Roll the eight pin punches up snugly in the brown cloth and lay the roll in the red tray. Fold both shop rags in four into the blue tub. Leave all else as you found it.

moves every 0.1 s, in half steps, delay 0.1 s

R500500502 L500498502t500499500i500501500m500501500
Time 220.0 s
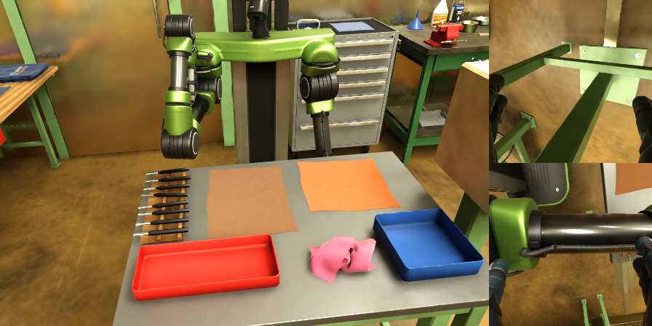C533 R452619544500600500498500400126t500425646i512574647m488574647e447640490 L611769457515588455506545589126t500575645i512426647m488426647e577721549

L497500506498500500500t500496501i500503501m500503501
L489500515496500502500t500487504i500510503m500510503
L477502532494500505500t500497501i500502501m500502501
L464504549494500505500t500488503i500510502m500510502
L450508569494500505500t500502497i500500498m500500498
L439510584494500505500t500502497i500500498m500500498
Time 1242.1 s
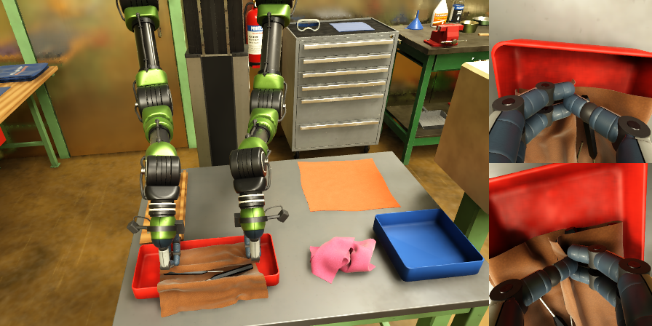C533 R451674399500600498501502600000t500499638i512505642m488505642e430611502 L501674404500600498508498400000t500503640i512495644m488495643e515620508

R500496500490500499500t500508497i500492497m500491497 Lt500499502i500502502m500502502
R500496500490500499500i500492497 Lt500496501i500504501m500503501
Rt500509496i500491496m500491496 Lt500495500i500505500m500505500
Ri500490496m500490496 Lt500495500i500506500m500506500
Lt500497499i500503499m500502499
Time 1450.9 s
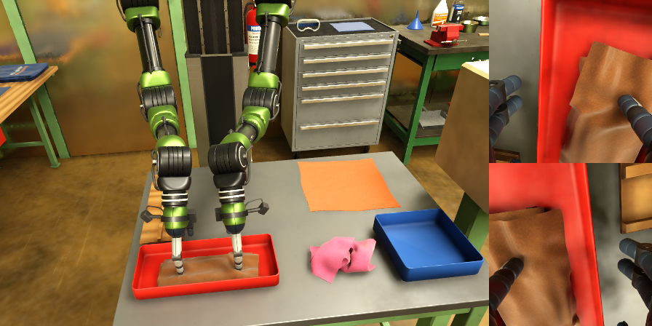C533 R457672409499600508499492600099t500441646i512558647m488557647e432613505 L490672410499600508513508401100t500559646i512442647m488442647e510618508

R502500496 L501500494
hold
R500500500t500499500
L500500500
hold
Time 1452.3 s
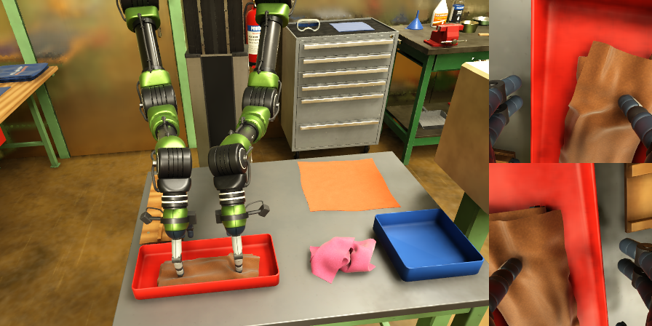C533 R457672407499600508499492600100t500440645i512558647m488557647e433612504 L490672409499600508513508401100t500559645i512442647m488442647e510617506

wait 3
Lt500500501
hold
Rt500501500
hold
R500496502 L500498502
R500494502 L500494502
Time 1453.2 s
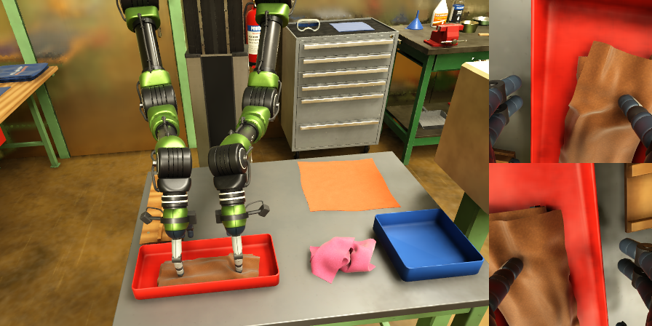C533 R457672408499600508499492600099t500441646i512558647m488557647e433612504 L490672409499600508513508401100t500559646i512442647m488442647e510617506

R500488502 L500490502
R500484502 L500484502
R500478502 L500478500
R498476502 L502476502
R492472499498500500500 L506472501
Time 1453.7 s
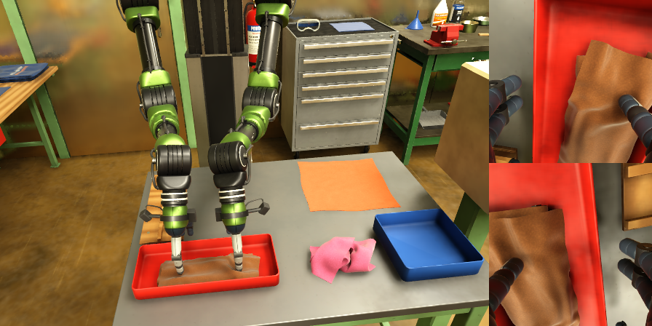C533 R457670407499600508499492600099t500441646i512558647m488557647e433612504 L491670409499600508513508401100t500560646i512442647m488442647e510617506

R485468493t500499500 L514468501498500500500
R473462486496500498500 L526462500
R462456481496500498500 L536456499496500498500
R454454480494500501500 L542454500496500498500
R454456480 L542456500494500499500
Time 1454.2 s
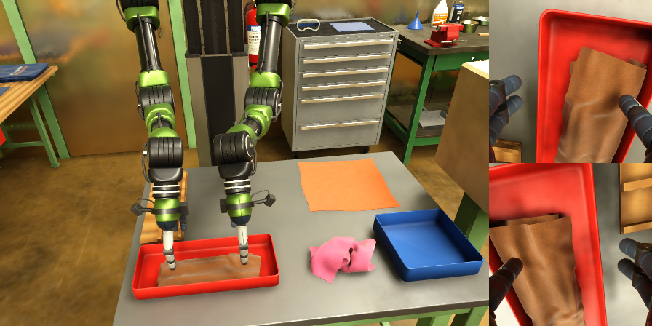C533 R453663405500600506499494600100t500441646i512558647m488557647e431612503 L495663408499600507513507401100t500560646i512442647m488442647e511617506

R460462483496500500500 L538464501
R469470487496500500500 L530472501496500500500
hold
R490492497
R496496500
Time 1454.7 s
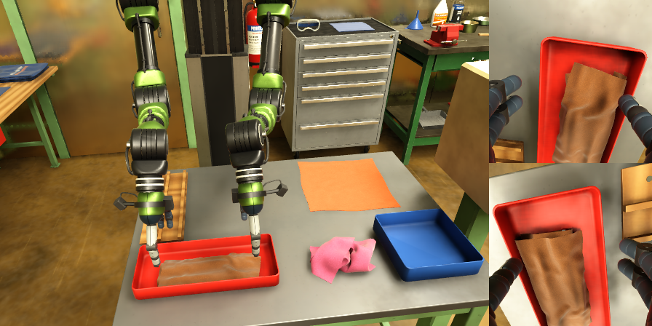C533 R447657402500600504499496600100t500441646i512558647m488557647e428611502 L501657408500600504513504401100t500560646i512442647m488442647e514619507

hold
hold
R506502505t500498500i500502500m500503500 L494502501t500502500i500498500m500498500
R517508507502500500500t500496500i500504500m500505500 L486506501502500500500t500504500i500496500m500496500
R531516509t500497500m500504500 L474516498t500503500
R541524512504500500500t500496500i500504500m500504500 L466524497504500500500t500504500i500496500m500496500
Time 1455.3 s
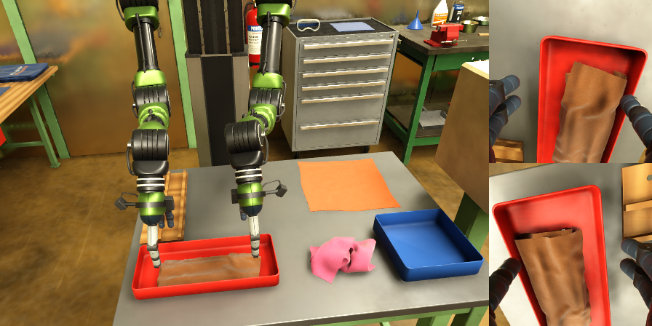C533 R448658402500600504499496600105t500438646i512560647m488561647e429611502 L500658408500600504513504401106t500562646i512440647m488439647e514618507

R549530514 L460530498
R552534516504500500500t500496500i500504500m500504500 L458532498t500503500i500496500m500496500
R545534512 L462532499502500502500t500502500
R535532511504500500500 L470532499502500502500
R521528508 L482528502
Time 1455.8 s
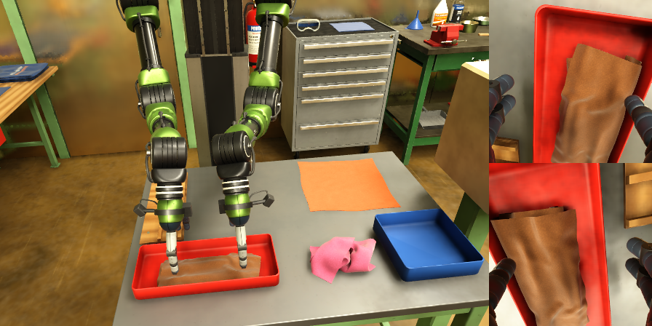C533 R457664404499600507499493600116t500433646i512565647m488566647e433610502 L493664407499600507513507401115t500567646i512434647m488434647e511616505

R510524505 L490526501
R502522504 L496524502
R500522502 L498522502500500500500
R500520502 L500520502
R500518502 L500518502
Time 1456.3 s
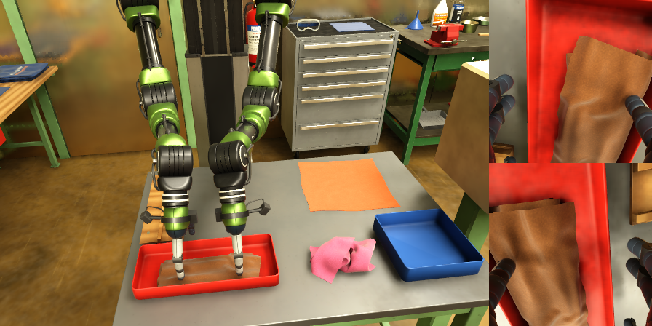C533 R459670404500600508499492600116t500432646i512566647m488566647e434609501 L491670407499600507513508401116t500567646i512434647m488434647e510616504

R500514502 L500514502
R498510504 L500510502
L500506504
R499502508 L501504508
R499500510 L499502512
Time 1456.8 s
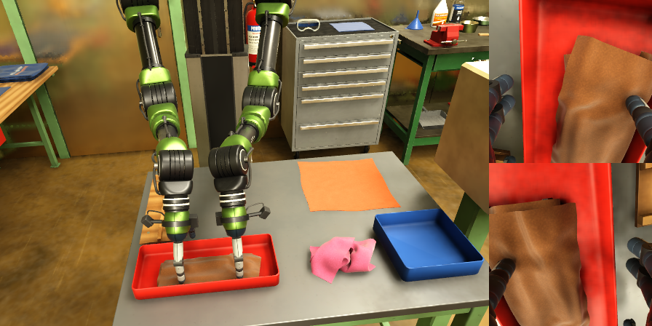C533 R459672405500600508499492600116t500432646i512566647m488566647e434609501 L491672406499600507513507401116t500567646i512434647m488434647e510616504

R497500514 L499500516
R498498520 L498500520
R496498522 L498500522
R496498524 L496500524
R496498524 L496498524t500499500
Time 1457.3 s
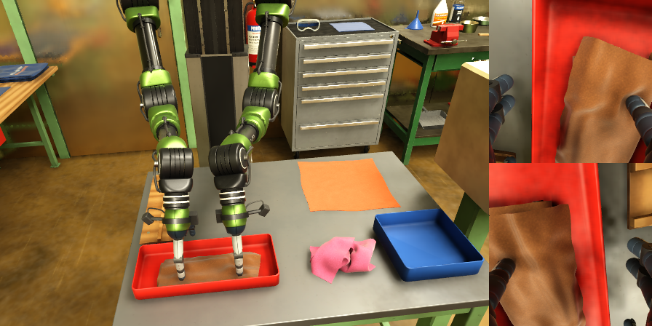C533 R458672407500600508499492600116t500432646i512566647m488566647e433612504 L491672409499600507513507401117t500568645i512434647m488434647e510618507

R496500526 L496498526
R498498526 L496498526
R498498524t500501500 L498498524
R498500522 L498500522
R498500518 L497500516
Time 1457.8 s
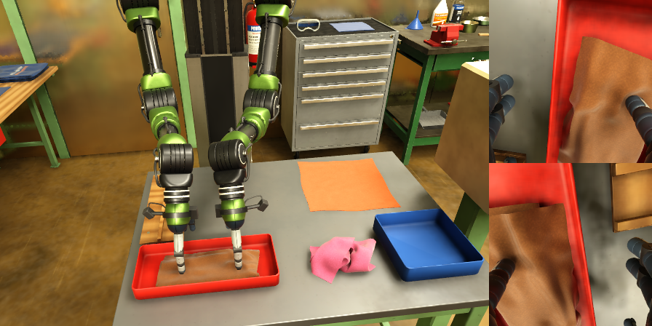C533 R458672412500600507499493600116t500433646i512566647m488566647e432616508 L490672414499600507513507401116t500567645i512434647m488434647e510621511

R497498514t500499500i500501500 L497500514i500499499
R499494510 L499494510t500500501
R499488508t500499500i500501500m500501500 L499490508t500501501i500499500m500499500
R501482506 L499482506t500501500i500499500
R501478506t500499500i500501500m500501500 L498476504i500499500m500498499
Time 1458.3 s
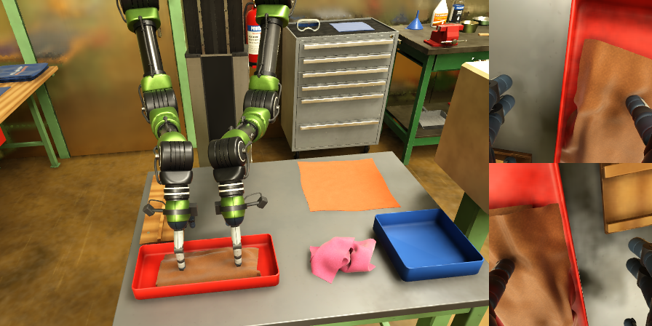C533 R458671414500600508499492600118t500432645i512567647m488567647e432618510 L490672416499600507513507401118t500568646i512433646m488433647e510622513

R500476504m500501500 L500476504
R500480504 L500478504t500501500m500499500
R498486502
hold
hold
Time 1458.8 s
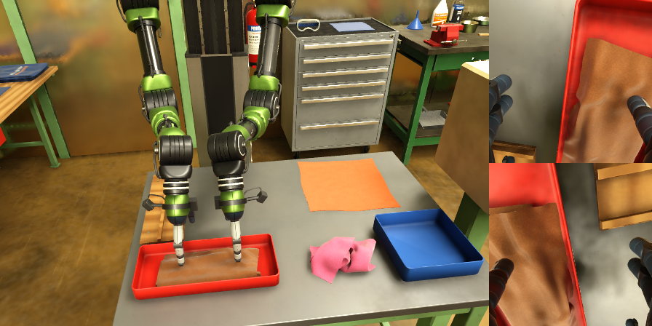C533 R458668415500600508499492600120t500431645i512568647m488568647e432618511 L490668416499600507513507401120t500569646i512433646m488431647e510622513

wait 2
R504498496498500500500i500501500 L500498496i500499500
R505498488t500499500m500501500 L501498488t500501500i500498500m500499500
R510498475 L504498476
R513498463t500499500i500501500 L505498467
R516498456 L506498459
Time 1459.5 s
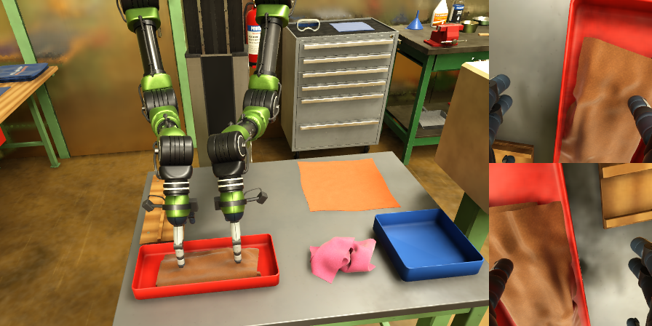C533 R458668413500600507499493600122t500430645i512569647m488569647e432617509 L490668415499600508513508401123t500570646i512431646m488431647e510621511

R518498454t500499500m500501500 L504498459t500501500
R515498463 L505498465
R512498471 L504498474
R507502483 L503502486
R501506494 L501508494
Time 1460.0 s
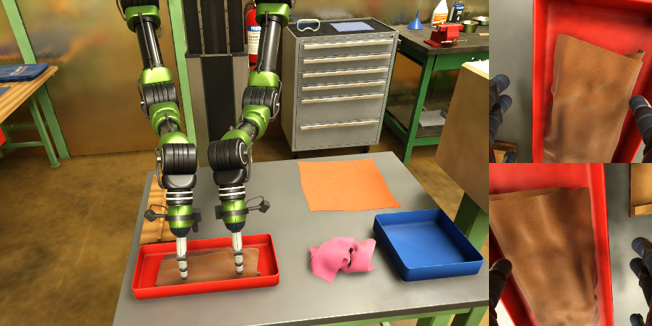C533 R461668404500600507499493600124t500429645i512570647m488570647e435608501 L491668407499600508513508401124t500572645i512431646m488431647e510616505

R500514500 L500514500
R498520502 L500520502
R498524502 L500524502
R500524502 L500524502
R500520502 L500520502
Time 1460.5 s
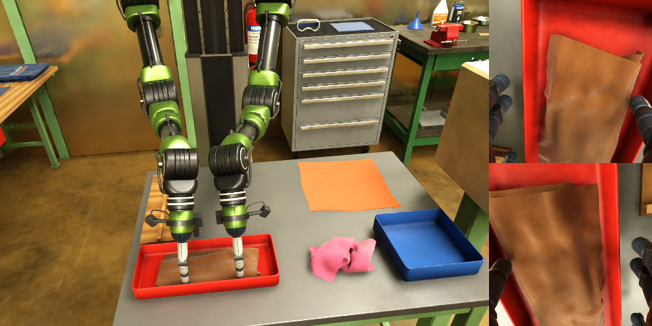C533 R462671403500600507499493600124t500429645i512570647m488570647e436607499 L491671406499600508513508401124t500572645i512431646m488431647e510615504

R500516504 L498516504
R499514506 L498512504
R499510508 L499510506t500499500
R497508510t500502501 L499506508
R497502512 L499502510
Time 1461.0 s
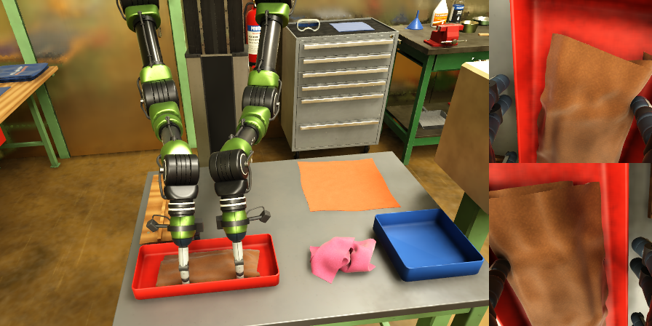C533 R462675403500600507499493600126t500427645i512570647m488570647e436607499 L491675406499600507513507401125t500572645i512430646m488431647e510615504

R497500516t500503501 L499498514
R498498520 L497498516t500498501
R498500522t500504501 L498500518
R498500524 L498498518
R498498522 L498498518t500498501
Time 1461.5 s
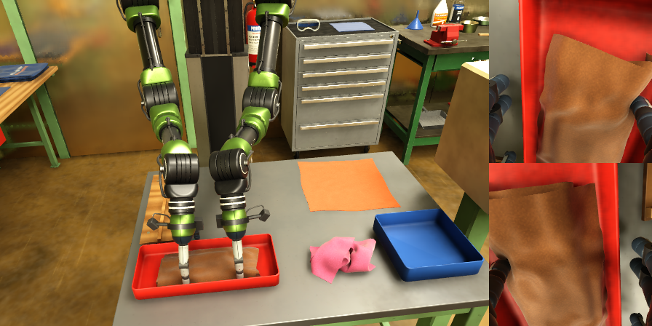C533 R461675405500600506499494600125t500428645i512570647m488570647e435610502 L491675408499600507513507401124t500572645i512431646m488431647e510617506

R498500520t500503501 L497498516t500497501
R497498516 L499500514
R497498512t500503502 L499500512
R499500510t500504502
hold
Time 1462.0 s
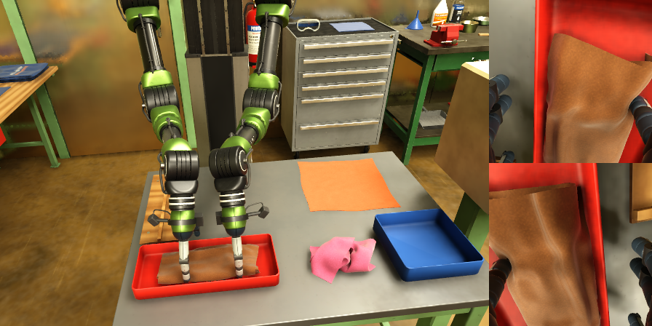C533 R461675408500600506499494600125t500428645i512570647m488570647e434613505 L490675411499600507513507401123t500571646i512431646m488431647e510619509

hold
hold
R500496500 L500496500t500499500
R500492496 L502492498
R499486494 L502486496
R499482492t500501500m500499500 L502482496t500499500
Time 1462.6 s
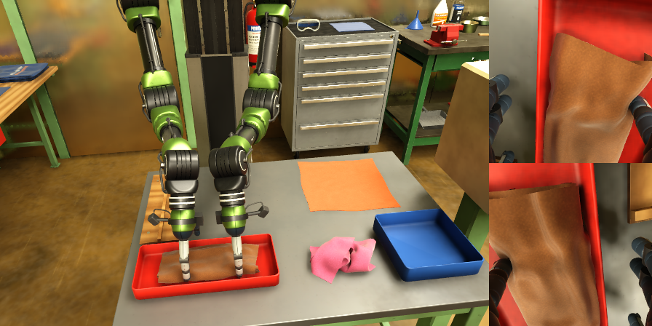C533 R461675409500600507499493600123t500430646i512570647m488570647e434613505 L490675411499600507513507401123t500570646i512431646m488431647e510619509

R500476496t500503501i500496501m500496501 L500476496
R500470498t500500499i500498500m500498500 L500472500i500501500
R498464502t500505501i500495501m500495501 L500466502t500496501i500504501m500503501
R498462504t500499499i500499500m500499500 L501464506t500499500i500502500m500502500
R497468506t500504501i500496501m500496501 L499466508t500495501i500504501m500504501
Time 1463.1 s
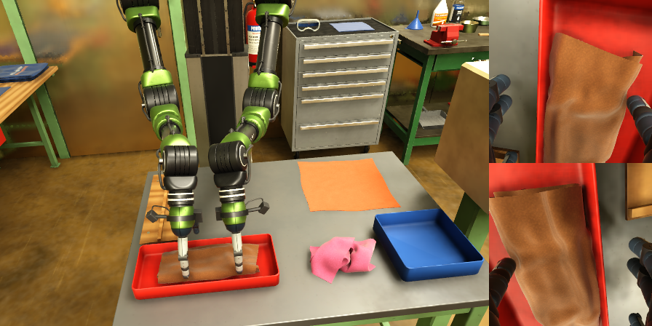C533 R461670407500600507499493600116t500433647i512567647m488567647e434612504 L490671410499600507513508401120t500568646i512432647m488431647e510618508

R495474506t500499498i500500499m500499499 L499474510t500499500i500502500m500502500
R493484511t500505501i500496501m500496501 L497482514t500496501i500504501m500503501
R492490519502500500500t500500499i500499499m500500499 L498490520t500490502i500509502m500508502
R488496529t500503500i500498500m500498500 L497496530t500501500i500501500m500499500
R485496539t500509501i500493501m500493501 L496498541t500495500i500504500m500504500
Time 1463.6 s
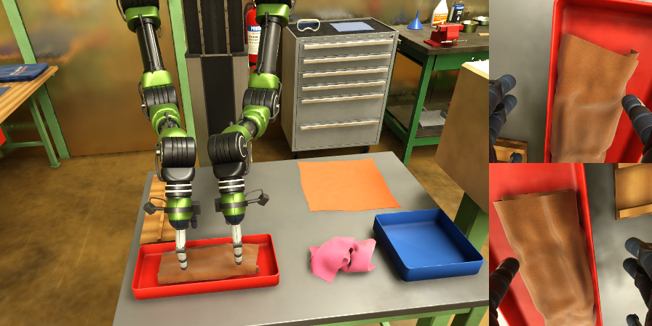C533 R460666409500600507499493600109t500436647i512563647m488563647e434613505 L490666412499600507513507401108t500562647i512438648m488437648e510619509

R482498548t500501500i500499500m500499500 L494498549t500503498i500498498m500498498
R482498552t500508501i500493501m500494501 L493498553502500500500t500501498i500500499m500500498
R482500552t500499499i500501499m500501499 L492498551t500502499m500498499
R486500547t500506500i500496500m500496500 L492500547t500493501i500506501m500505501
R488504541t500495499i500503499m500502499 L494504543t500499500i500500499m500502500
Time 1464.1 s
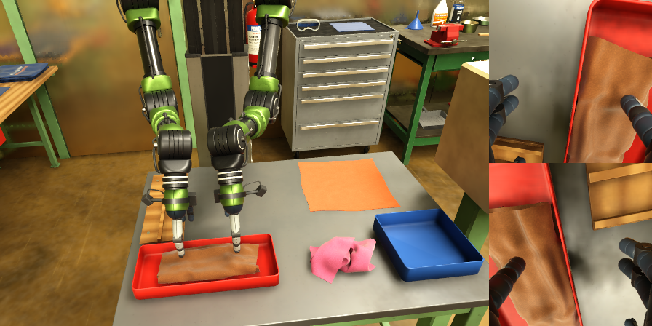C533 R457666417500600507499493600097t500443647i512558648m488558648e431620513 L489666421499600508513508401107t500562646i512439647m488437647e511624516

R489510537i500502499 L495510539t500496500i500503500m500504500
R491516531t500495499 L497516530t500503499i500498499m500500499
R494520525 L498520524
R495522516 L497520516i500498500
R499518508 L499518508
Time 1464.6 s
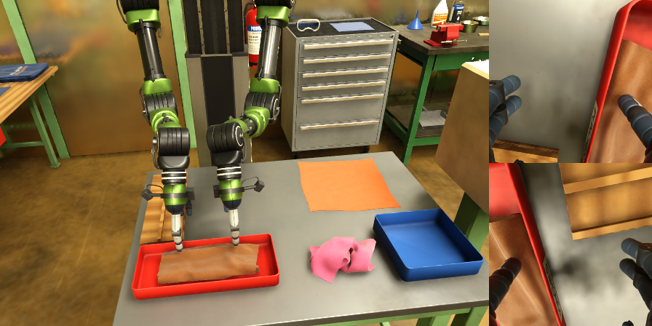C533 R455668424500600508499492600104t500439646i512560647m488560647e429625519 L488668427499600508513508401102t500560646i512441646m488441647e511628522

R500516504 L500518504
R500514502 L500516502
R500512502 L500512502
R500508502 L500508502
R500504500 L500504500
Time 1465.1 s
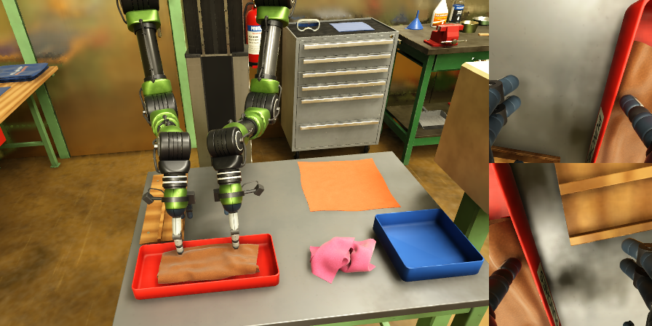C533 R455672425500600508499492600104t500439646i512560647m488560647e429625520 L488672428499600508513508401104t500561646i512440647m488440646e512628523

R500502498 L502502498
R501500492 L501500494
R501500488 L503500488
R502498482 L503500484
R502498478 L502500480
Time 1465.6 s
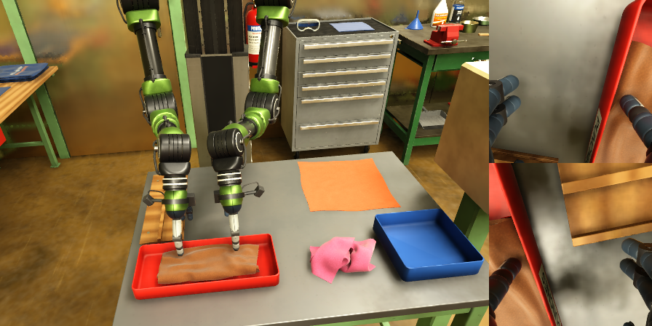C533 R455672424500600508499492600104t500439646i512560647m488560647e429625519 L488672427499600508513508401104t500561645i512440647m488440646e511628522

R504498476 L502498478
R504498476 L502498476
R504498476 L504498478
R502500476 L504500478
R502500478 L504500480
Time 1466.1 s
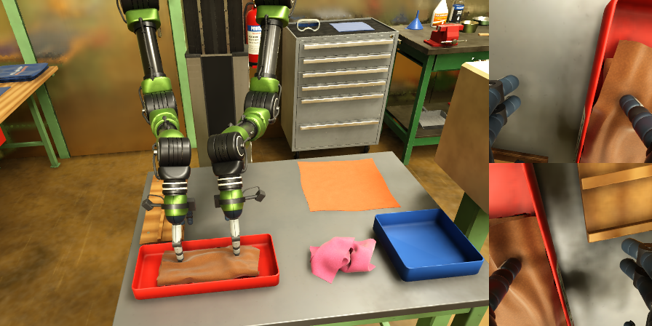C533 R455672419500600508499492600104t500439646i512560647m488560647e430622515 L489672423499600508513508401104t500561646i512440647m488440646e511626518

R502498482t500500499 L502500482
R503498486 L501500486
L501500490
R501498494
Rt500500501
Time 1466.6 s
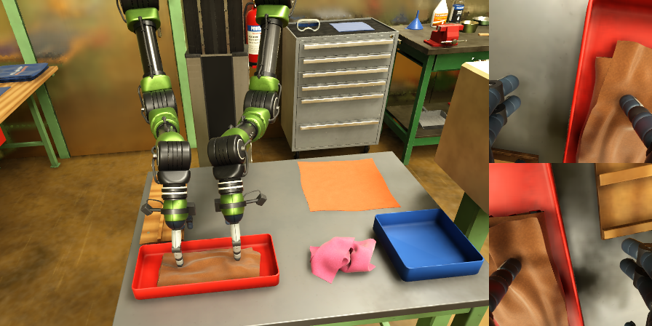C533 R456672415500600508499492600103t500439645i512560647m488560647e431619511 L489672419499600508513508401104t500561646i512440647m488440646e511624515

hold
hold
hold
hold
hold
R500500498 L500500498
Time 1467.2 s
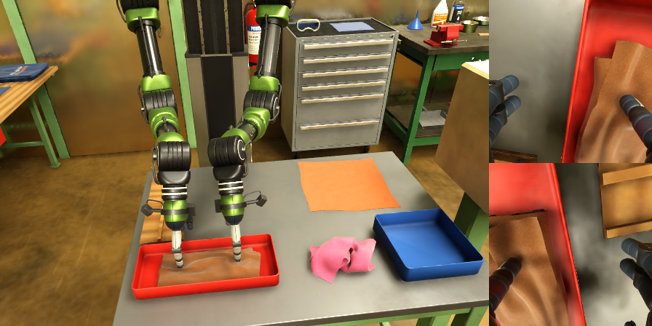C533 R456672414500600508499492600103t500439646i512560647m488560647e431619511 L489672418499600508513508401104t500561646i512440647m488440646e511623515

R499500494 L502500496
R501500490 L501500492
R501500488t500499499 L501500488
R503498484 L501498484
R502498480 L502498482
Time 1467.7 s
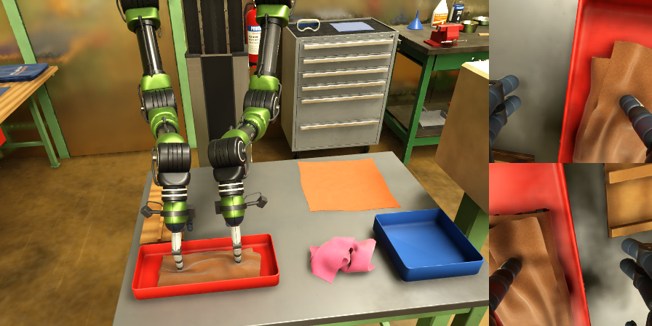C533 R456672413500600507499493600103t500439645i512560647m488560647e431617510 L490672417499600508513508401104t500561646i512440647m488440646e510623514

R502498478 L502498482
R502498478 L502500482
R504498480t500500501 L502500482t500502500
R504498480 L502500482
R504498480500500500500 L502500482
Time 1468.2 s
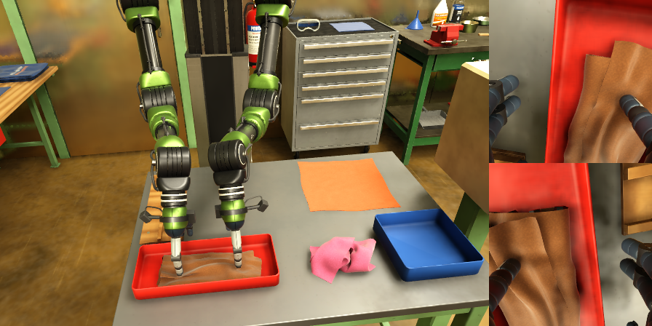C533 R457672408500600508499492600104t500439645i512560647m488560647e432614505 L490672413499600508513508401104t500561646i512440647m488440646e510620510

R503500484 L503500484
R501500486 L503500486
R501500490
R499500494t500500499 L501500494t500500499
R500500498
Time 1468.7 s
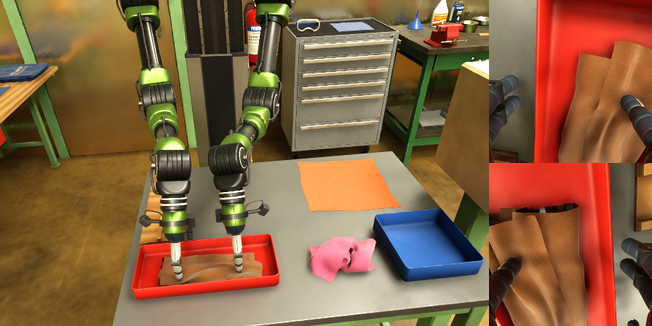C533 R457672405500600508499492600104t500439646i512560647m488560647e433610501 L490672410499600508513508401105t500562646i512440647m488440646e510618507

hold
hold
hold
hold
R500496504 L500496502t500500501
Rt500499501 L500496504
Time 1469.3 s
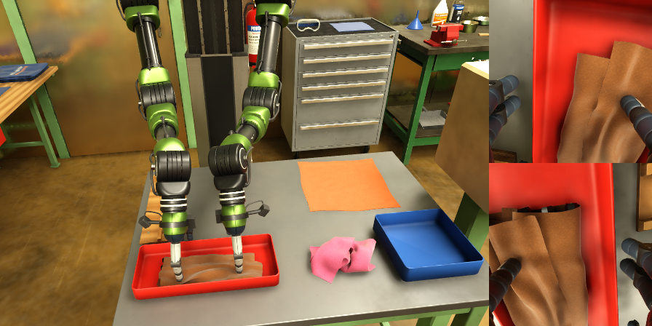C533 R457672404500600508499492600103t500439645i512560647m488560647e433609501 L490672409499600508513508401104t500561645i512440647m488440646e510617507

R501496506
R499496508 L501496506
R499496510t500501500 L499496506
R497498514 L499498506
R497498516 L499498508
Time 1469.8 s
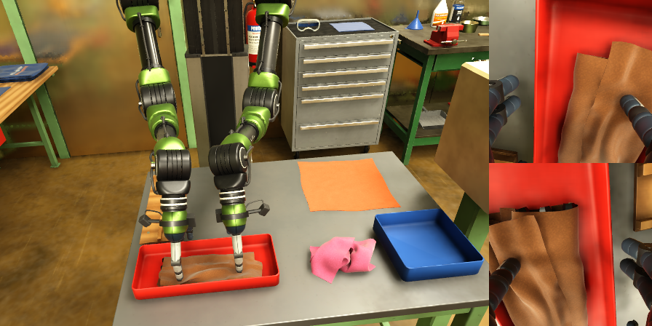C533 R457672405500600508499492600104t500438646i512560647m488560647e433610502 L491672410499600508513508401104t500561646i512440647m488440646e510618507

R498498520 L499498508
R498498522 L499498510
R498498522 L499498510
R496500522 L499498510
R496498522 L499498510
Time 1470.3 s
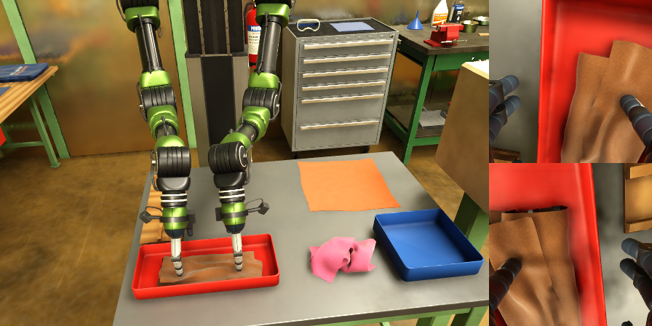C533 R457672408500600508499492600103t500439646i512560647m488560647e432613505 L490672411499600508513508401105t500561646i512440647m488440646e510619508

R498498522 L499498510
R498498520 L499500510
R498498518
R497498514 L499498506
hold
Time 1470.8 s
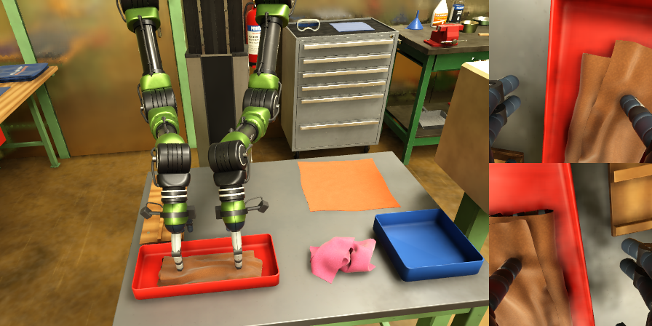C533 R456672412500600508499492600103t500439646i512560647m488560647e432617508 L490672412499600508513508401105t500562646i512440647m488440646e510620509

R499500508
hold
hold
R500498502
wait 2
R500498504 L500498504
R499498506 L501498506
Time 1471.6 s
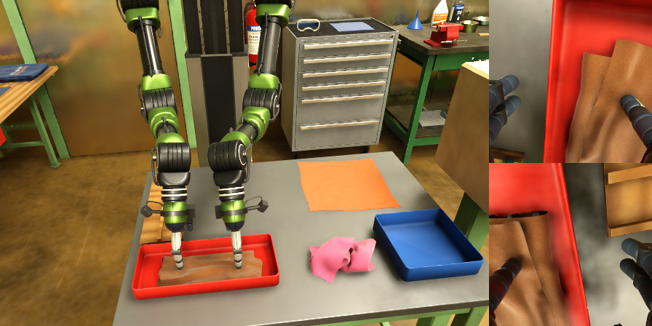C533 R456672413500600508499492600103t500439646i512560647m488560647e431617510 L490672413499600508513508401105t500562646i512440647m488440646e510620510

R499498510 L499500508
R497498514 L499500512
R498498518 L499500514
R498500520 L499498516
R498498522 L497498516
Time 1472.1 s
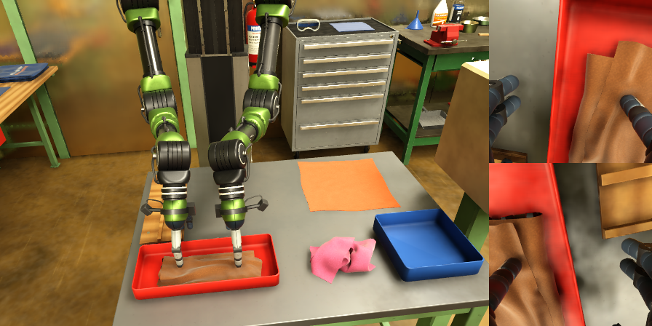C533 R456672415500600508499492600103t500439646i512560647m488560647e431619511 L490672414499600508513508401105t500562646i512440647m488440646e510621511

R498498522 L497496514
R498498520 L497498514
R498500520 L497498514
R497500516 L499498514
R497498514 L499498512
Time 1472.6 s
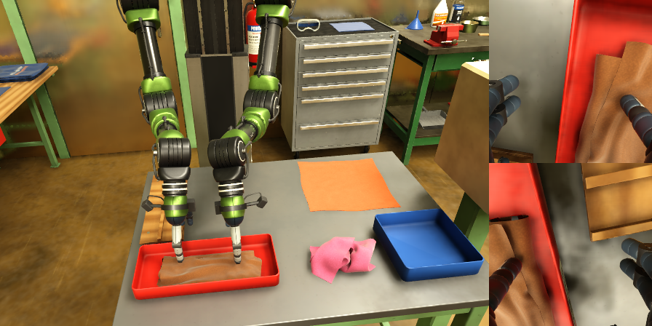C533 R456672419500600508499492600103t500439646i512560647m488560647e430621515 L489672417499600508513508401105t500562646i512440647m488440646e510622513

R499494510 L499494508
R499488508 L499490506
R499482506 L501482506
R498478504 L501478506
R500478504 L500478504
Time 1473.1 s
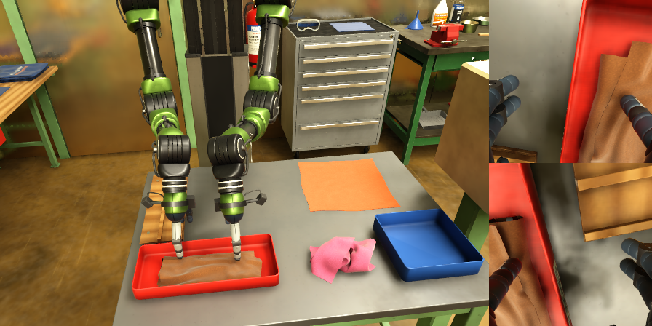C533 R455670420500600508499492600103t500439646i512560647m488560647e430622516 L489670418499600508513508401105t500562646i512440647m488440646e510623514

R498480502 L500480502
R494482497 L508482499
R483484485498500500500 L518484494498500500500
R469480471 L533480487
R456476458496500500500 L546476480496500500500
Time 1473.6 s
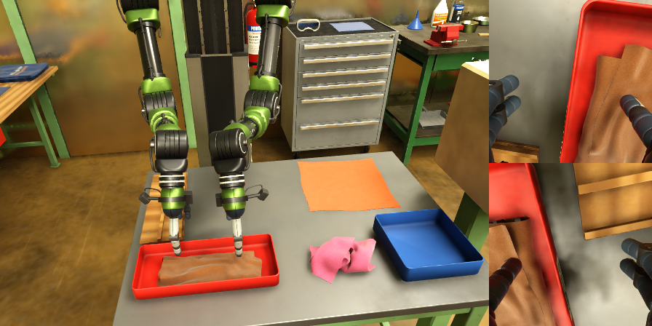C533 R454667419500600508499492600103t500439646i512560647m488560647e430622515 L491667418499600508513508401105t500562646i512440647m488440646e511623514

R447470446496500500500 L558470475496500498500
R441468441 L566468472496500498500
R439466441496500500500 L566466472496500498500
R441468443 L562468475
R452472454494500499500 L550474480496500500500
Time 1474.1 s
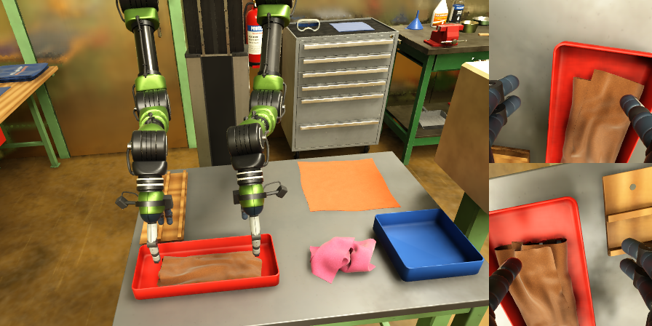C533 R443661408499600506499494600103t500439646i512560647m488560647e427617508 L502661412500600505513505401105t500562646i512440647m488440646e515622511

R465480467 L537480485496500500500
R478486482 L523488492
R489492493
hold
hold
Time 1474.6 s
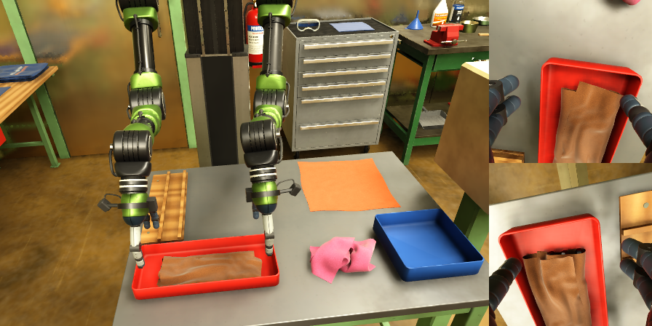C533 R438658402500600504499496600103t500439646i512560647m488560647e424613503 L509659409499600504513504401105t500562646i512440647m488440646e517621509

L500498502
hold
Rt500502500i500498500m500499500 Lt500498500i500502500m500502500
R502498502t500511501i500492501m500492501 L498498502t500490501i500508501m500509501
R504498502t500504500i500495500m500496500 L496498500t500496500i500505500m500505500
R508500501t500499500i500500499m500501500 L494498499498500498500t500501500i500501500m500501500
R512500499t500505500i500495500m500496500 L490500497t500495500i500505500m500505500
R514500499t500502499i500497500m500498499 L488500495t500498500i500502500m500503500
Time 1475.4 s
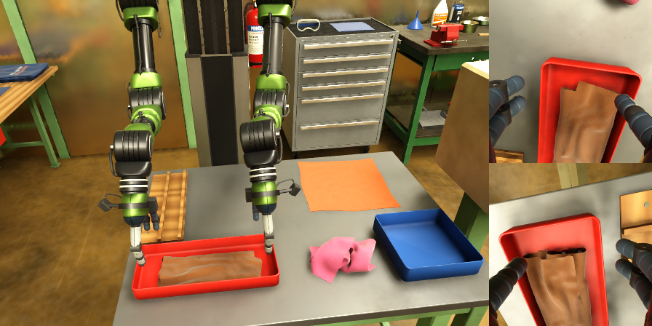C533 R438658402500600503499497600094t500444646i512555647m488556647e424613503 L508658409500600503513503401094t500557646i512445647m488446647e517620509

R518500498t500503499i500494500m500497499 L484500495t500497500i500504500m500505500
R520502498t500503500m500496500 L481500494t500497500i500504500
R522502498t500505500i500495500m500495500 L481502494498500500500m500505500
R522502498t500505500i500496500m500495500 L479502492i500504500
R524502496t500505500i500495500m500495500 L479502490t500497500i500504500m500505500
